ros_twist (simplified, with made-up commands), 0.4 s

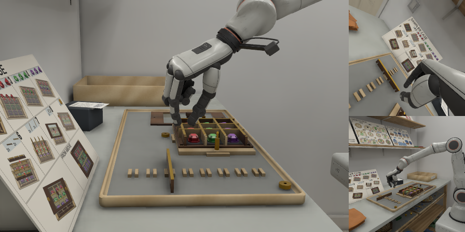R 675 118 126, 14 -17 -98, 95 30 9, 3, tips 22 49 176, 22 85 179, 9 62 105, -14 57 94, -30 56 85. Base. Camera 765 954 332, -7 -97 -23, -100 7 2

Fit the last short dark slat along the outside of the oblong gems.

twist: {linear: {x: 0.052, y: 0.130, z: -0.048}, angular: {x: 0.01, y: 0.00, z: -0.56}}
gripper: {position: 0.004}
thumb: {thumb_x: 0.000, thumb_y: 0.000, thumb_z: 0.000}
index: {index_x: 0.000, index_y: 0.000, index_z: 0.000}
middle: {middle_x: 0.000, middle_y: 0.000, middle_z: 0.000}
ring: {ring_x: 0.000, ring_y: 0.000, ring_z: 0.000}
little: {little_x: 0.000, little_y: 0.000, little_z: 0.000}
cmd_vel: {linear: {x: 0.000, y: 0.000}, angular: {z: 0.000}}
